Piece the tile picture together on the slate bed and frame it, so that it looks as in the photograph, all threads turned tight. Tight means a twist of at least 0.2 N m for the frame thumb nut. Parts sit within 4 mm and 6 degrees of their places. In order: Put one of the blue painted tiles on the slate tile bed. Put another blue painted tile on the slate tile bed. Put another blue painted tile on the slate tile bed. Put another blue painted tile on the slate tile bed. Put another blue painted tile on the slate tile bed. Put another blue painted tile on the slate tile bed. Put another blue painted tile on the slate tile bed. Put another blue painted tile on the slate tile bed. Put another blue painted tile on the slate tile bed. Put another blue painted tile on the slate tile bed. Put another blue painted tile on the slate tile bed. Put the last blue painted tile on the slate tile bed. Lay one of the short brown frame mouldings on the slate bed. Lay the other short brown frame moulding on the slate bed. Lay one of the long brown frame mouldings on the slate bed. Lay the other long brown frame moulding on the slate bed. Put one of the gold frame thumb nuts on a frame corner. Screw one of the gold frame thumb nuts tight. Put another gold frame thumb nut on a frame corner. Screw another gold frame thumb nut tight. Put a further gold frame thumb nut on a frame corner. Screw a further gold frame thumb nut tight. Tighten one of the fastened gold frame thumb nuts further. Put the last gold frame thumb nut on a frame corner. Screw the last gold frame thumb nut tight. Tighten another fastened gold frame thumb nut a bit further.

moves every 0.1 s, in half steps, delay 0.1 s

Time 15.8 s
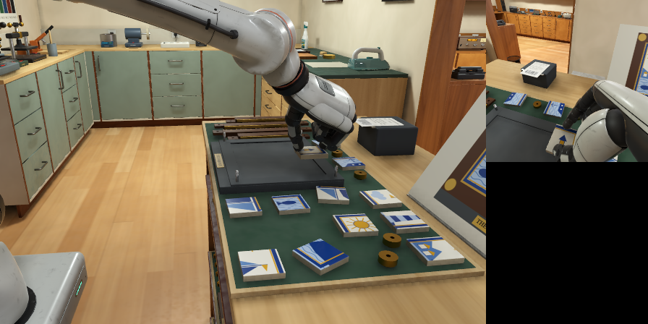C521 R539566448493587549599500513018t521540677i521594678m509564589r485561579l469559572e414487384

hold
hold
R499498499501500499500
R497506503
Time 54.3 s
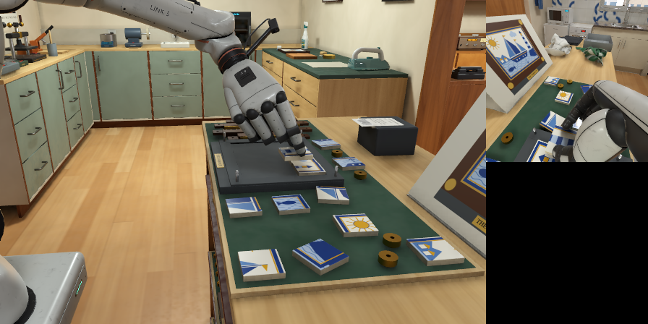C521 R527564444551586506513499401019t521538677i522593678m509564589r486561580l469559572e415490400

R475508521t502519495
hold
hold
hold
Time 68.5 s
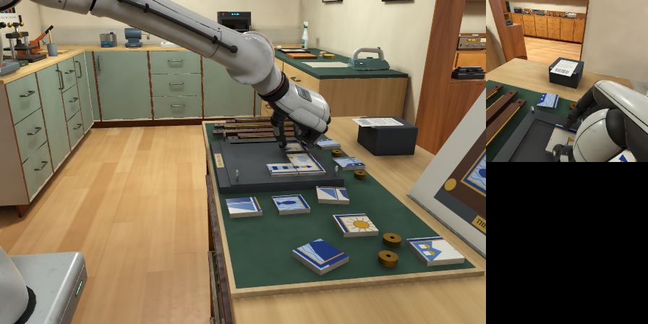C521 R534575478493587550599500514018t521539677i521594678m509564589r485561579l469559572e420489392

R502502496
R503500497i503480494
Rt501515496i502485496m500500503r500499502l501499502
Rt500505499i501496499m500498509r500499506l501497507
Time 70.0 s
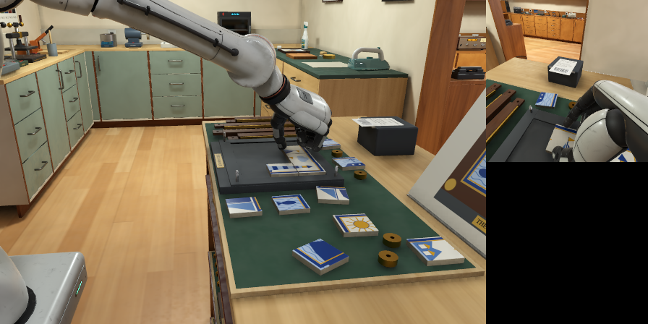C521 R535575478493586550599500514023t521535677i522598678m509562605r486557594l469555585e420489392

R500454492
R507460458
R513474418
R519484387500500500500
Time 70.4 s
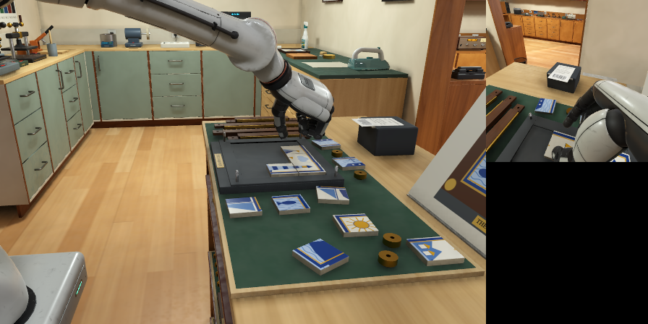C521 R536568474493587549599500514023t521535677i522598678m509562605r486557594l469555585e418488390

R523486373500502500500
R524490363
R524492363
R524498366499502501500
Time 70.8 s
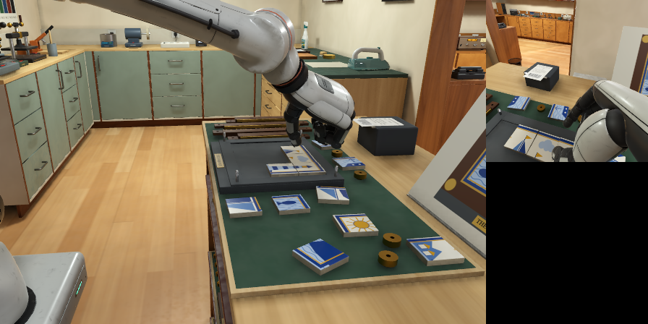C521 R540565448494586550599500513023t521535677i522598678m509562605r486557594l469555585e414487384

R524502363
R523504365
R526508365497502500500
R524514372
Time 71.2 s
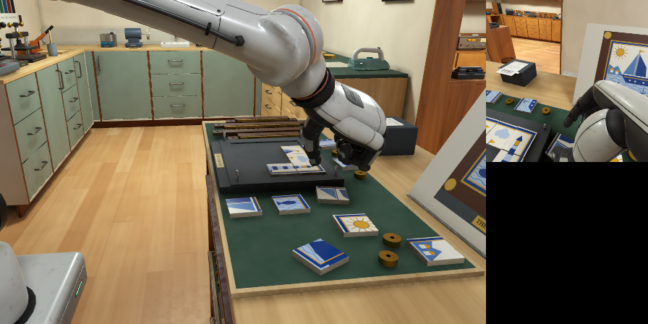C521 R546565416494586550599500511023t521535677i522598678m509562605r486557594l469555585e418488378

R520520382
R516520407
R511516434
R505508468
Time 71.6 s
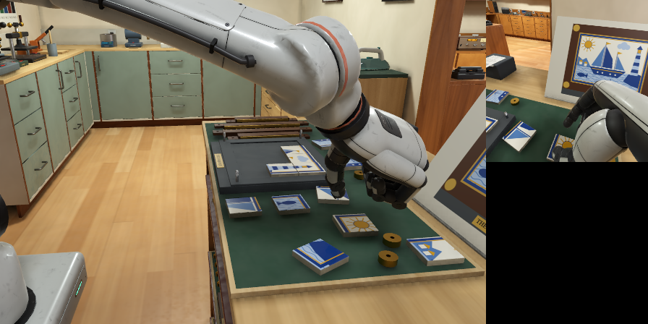C521 R550569393495586550599500511023t521535677i522598678m509562605r486557594l469555585e424490373

R499502490500502500500
hold
R499498501
hold
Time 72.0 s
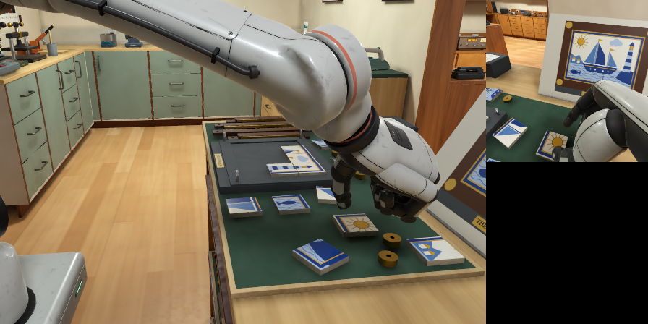C521 R551570390495586550599500510023t521535677i522598678m509562605r486557594l469555585e424490373

hold
hold
R497498503
hold
hold
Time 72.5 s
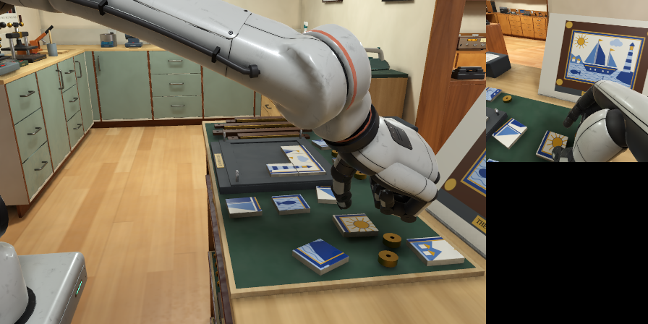C521 R551570390495586550599500510023t521535677i522598678m509562605r486557594l469555585e424490373

hold
R496516510
R494534520500498500500
R495540524
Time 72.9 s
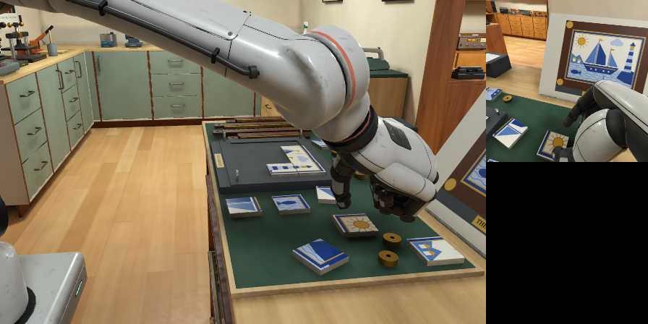C521 R550572392495586550599500510023t521535677i522598678m509562605r486557594l469555585e425490373

R497536523
R495528515
R497516508
R498506504
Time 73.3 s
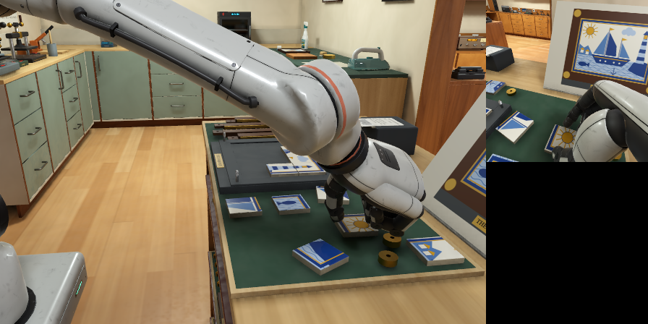C521 R550579396494586550599500511023t521535677i522598678m509562605r486557594l469555585e426491374

hold
R497498500
Rt500503500i499497500
Rt500505500i500494500
hold
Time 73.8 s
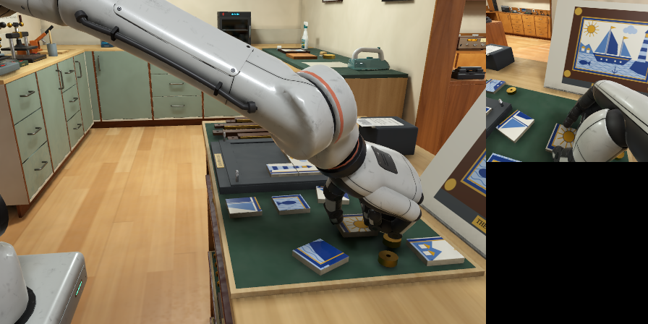C521 R550580397494586550599500511020t522537677i521596679m509562605r486557594l469555585e426491374

Rt500504500i500493500
Rt500504500i500498499
Rt500505499i501492498l501500499
Rt501514496i502483495m500500496r500500496l501501497
Rt501522493i503475492l501501496
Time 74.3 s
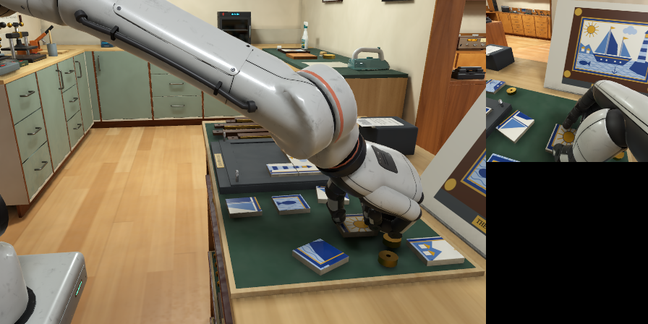C521 R550580396495586550599500511017t522540677i522594679m509562605r486557594l470556584e426491374

Rt501521494i503476493m500500495r500500496l501501496
Rm500500495r500500496l501501496
R497498500t501521494r500500496
R497492500t501520494i503478493m500500496r500501496l500501497
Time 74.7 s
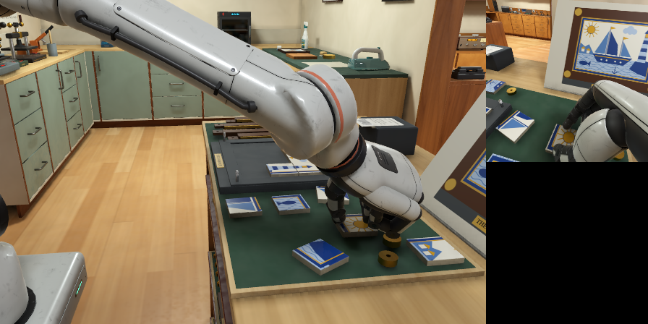C521 R550580397495586550599500511017t522539677i521594678m510562598r486557587l470557578e426491374

R497484500t501517496i503481495m500500496r500501496l500500497
R500468500t501510498i502488497m500500496r500501496l500501497
R499452499t500508498i501490498m500500496r500501496l500501497
R497440500m500500496l500501497
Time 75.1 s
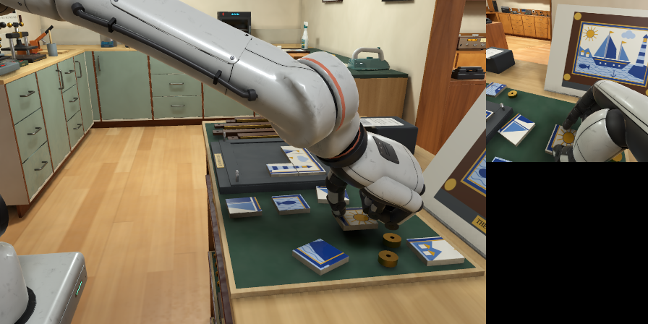C521 R550574397494586550599500511018t521538677i522593678m510562593r486558582l470558574e424490374

R497438500t500509498m500501497r499502498l500501498
R497460500t501511497i502489497m499502498
R499484499t501513497i502487496r499502499
Rt501514497i502486496
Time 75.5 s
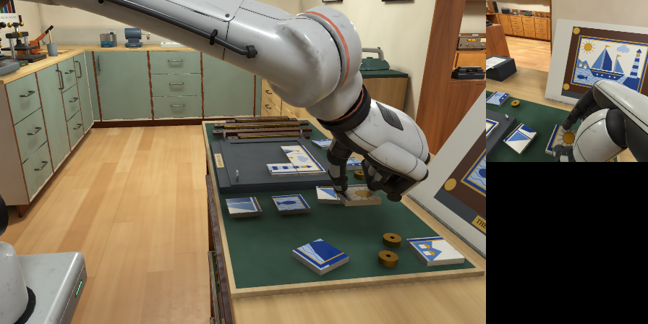C521 R550566396495587550599500511019t521538677i522593678m509564589r486560580l469559573e422489375

Rt501517496i502483495
R498498504500502500500t502522494i503479494r500501499
R494494522500510500500t502521494i503480494
R486490544500518500500
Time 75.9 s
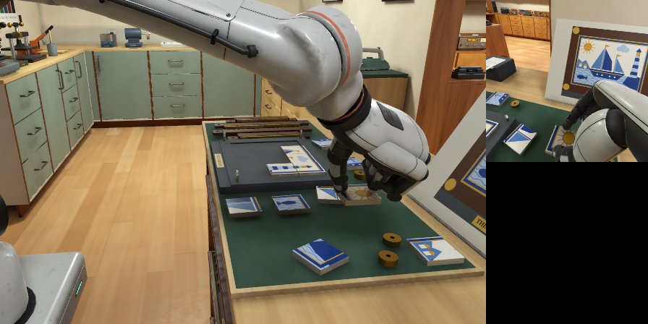C521 R550566397495586550600500509019t521538677i521592678m509564589r486561580l469559572e422489375

R483486555499524499500t502520495
R483486560499528499500
R485490556500526500500
R485492551500522500500
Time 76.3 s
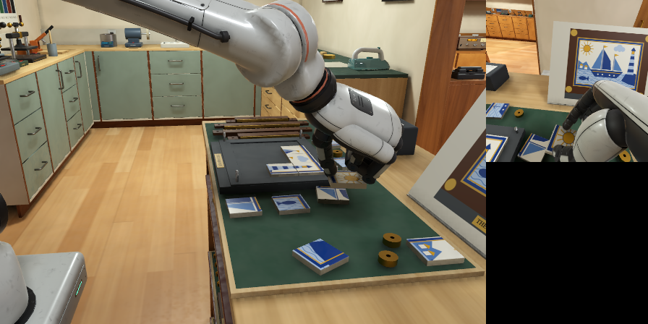C521 R547563411505587550599500489019t521538677i522592678m509564589r486561579l469559572e410486379

R486494544500520500500
R489494541500518500500t502519495i503481495
R491494537500516500500
R491496534500516500500
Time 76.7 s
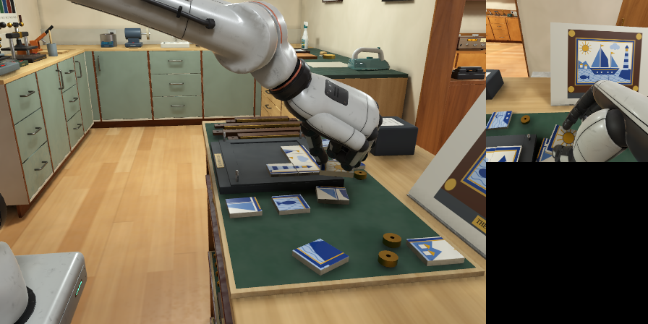C521 R546563419512587549597500476019t521538677i522592678m509564589r486561579l469559572e406486381

R491496534500516500500t501518495i502482494
R491496534500514500500i502483495
R491496531500514500500t502517496i502484495
R491498531500514500500i502483495
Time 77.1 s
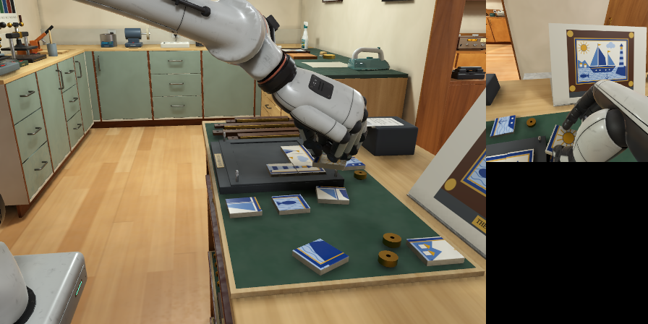C521 R544562427518587546593500464019t521538677i522592678m509564589r486561579l469559572e402485381

R491498534501514501500t502518496
R491498537501516501500t501518495
R489498538500516500500
R488498542500518500500
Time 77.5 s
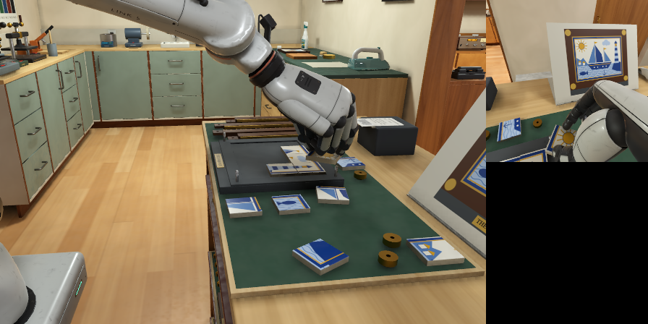C521 R543562433523587544589500454019t521538677i522592678m509564589r486561579l469559572e402485382

R488500548500522500500
R487500556501524501500
R483500572501530501500
R480500583500536500500t502519495i503482494
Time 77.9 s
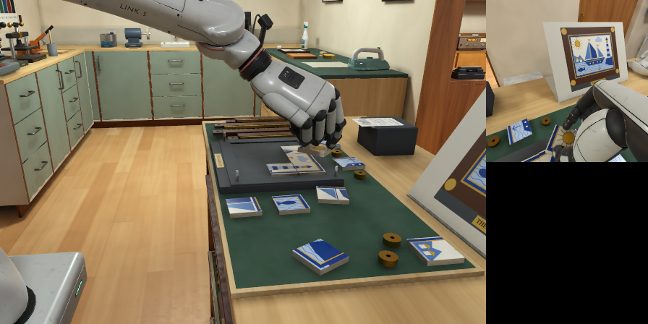C521 R541562446531587539578500437019t521538677i522592678m509564589r486561579l469559572e406486386

R480500591500540500500
R480502591501540501500
R480504591500540503500t502521494i502480494
R481506593500540503500t502523494i502478493
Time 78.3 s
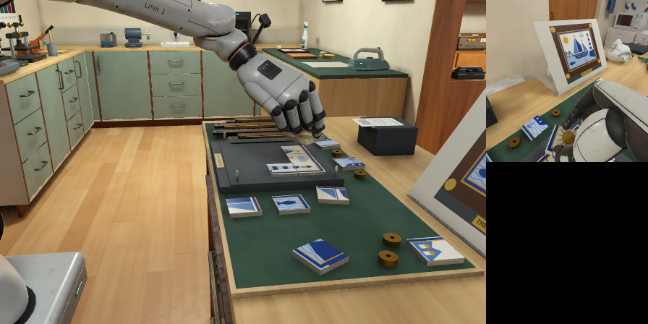C521 R538562463541586529558500419019t521538677i522592678m509564589r486561579l469559572e414488396

R482510592500538503500t502524493i503477493
R483512586501536501500
R484512579501534501500i503478493
R484512573501532501500t502522494
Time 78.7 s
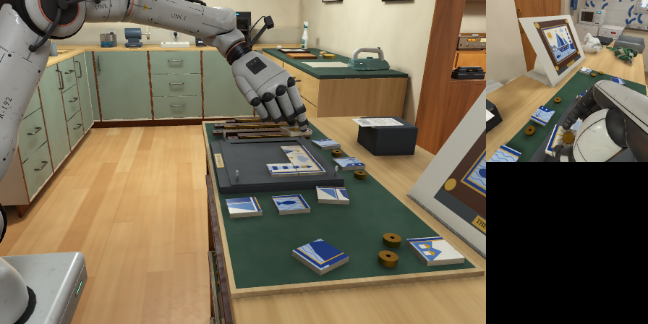C521 R534563484548586514528499404019t521538677i522593678m509564589r486561579l469559572e428503423

R489512561501526501500
R489512549501520501500
R494508525501510501500
R497504508i504479494
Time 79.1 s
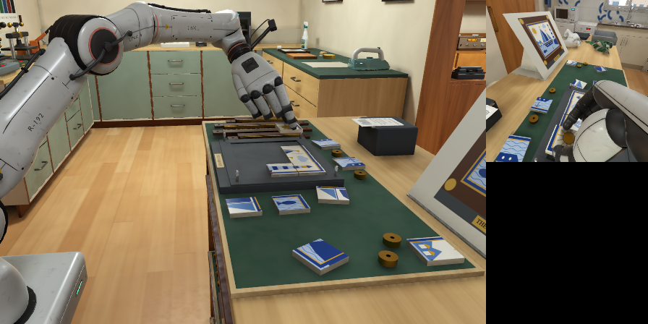C521 R532566494550586506513500401019t521538677i521593678m509564589r486561579l469559572e434517437

hold
hold
hold
hold
R499498496
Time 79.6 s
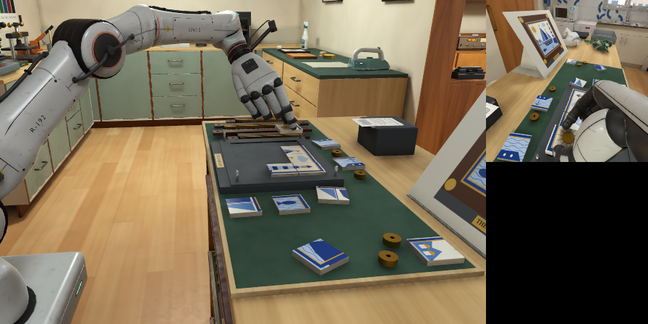C521 R532566494550587507513500401019t521538677i523593678m509564589r486561579l469559572e434517436

hold
hold
hold
R496510493507504502500
R493520487513506502500
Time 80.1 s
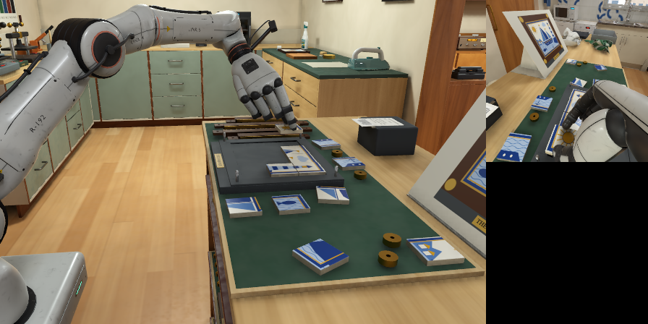C521 R532566494549587507513500401019t521538677i523593678m509564589r486561579l469559572e434517436

R496524490511504500500
R496524496
R497522497
R500516497
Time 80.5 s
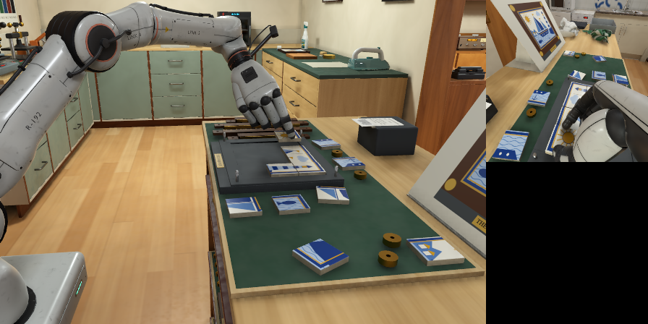C521 R532572493549586511511507401019t521538677i523593678m509564589r486561579l469559572e433514434

R501510499
R503508497t502521495i502480494
Rt501515496i501485496m500500503r500499502l501499502
R500498497t501505498i500496498m500498509r500499505l501498505
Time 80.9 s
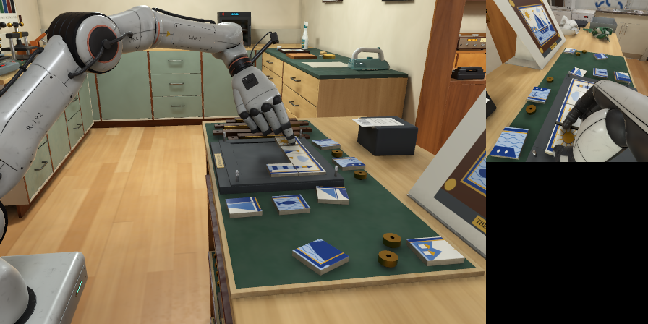C521 R533575493549586511511507401019t521538677i522593678m509564589r486561580l469559572e434514434

Rt500498500i499504500m500499510r500495510l502496508
Rt500497500i499504500m500499506r500497511l501497509
Ri499504500m500500503
R497498497497500500500m500500503r500500503l500500504
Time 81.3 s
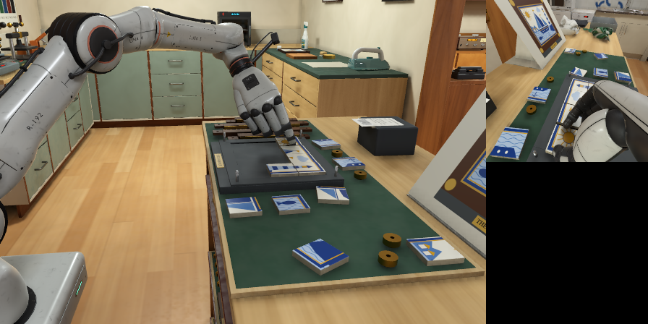C521 R533575493549586511511507401021t521537676i522596678m509563599r486556590l470555581e434515434

R493494501484500498500m500500503r500501502
R490490507473500498500m500500503
R493494504480500497500i500499500m500500503
R497498494m500500503
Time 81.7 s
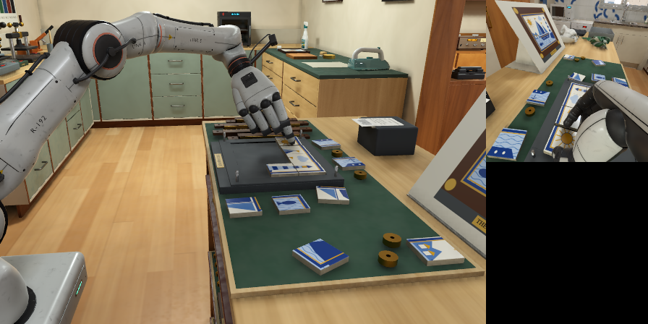C521 R531574494549587501511495401023t521535676i521598678m509562602r486557594l470555585e435520439

R500498489m500500503
R500498489t500501500
R500498492
R499498493
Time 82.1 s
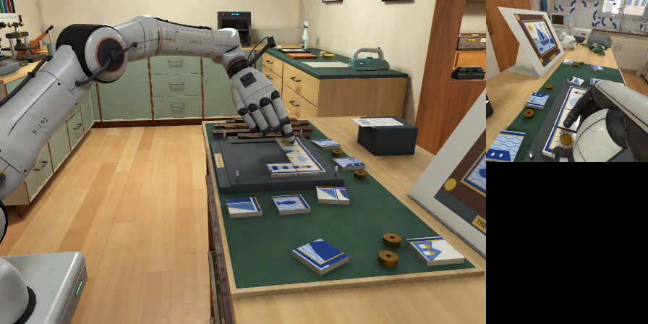C521 R532574492550586500511493401023t521535677i522598678m509562605r486557594l470555585e434519438

hold
hold
R499496496
R500496494
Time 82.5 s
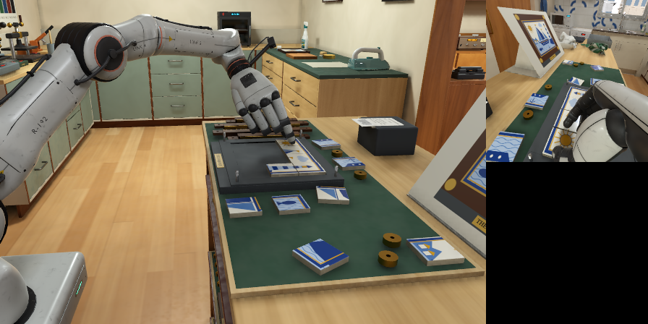C521 R532574492550586500511493401022t521536677i522597678m509562605r486557594l470555585e434519438

hold
R497498497
hold
hold
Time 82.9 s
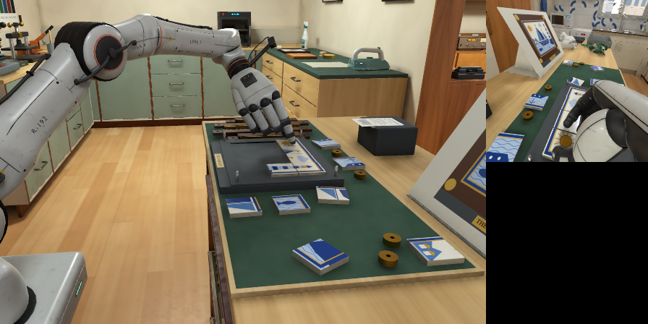C521 R532574491550586500511493401022t521536677i522597678m509562605r486557594l470555585e434518437

R499492499
R497482500
R497466500
R500454494t500499500i500501500
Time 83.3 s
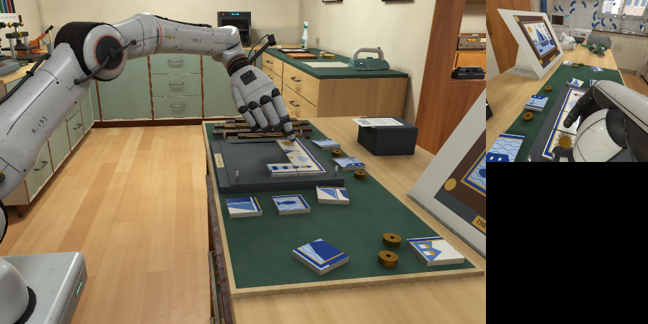C521 R532571491550586500511493401022t521536677i522597678m509562605r486557594l470555585e434518438

R504460463500504500500
R510472427501508501500
R514482398503510500500
R515484383503512500500
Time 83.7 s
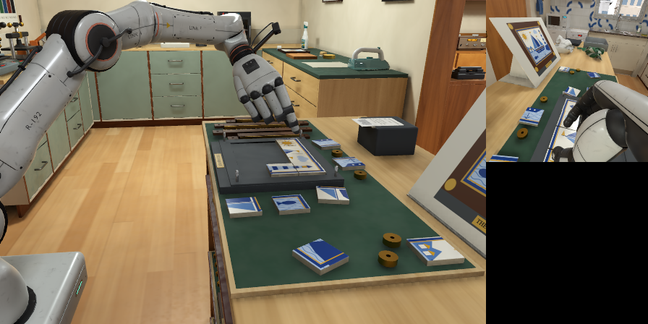C521 R533564481550586498507494400024t521535677i522598678m509562606r486557594l470555585e434514433

R515488377503512500500
R515494377504512502500
R514500376504514502500
R515506377503514500500
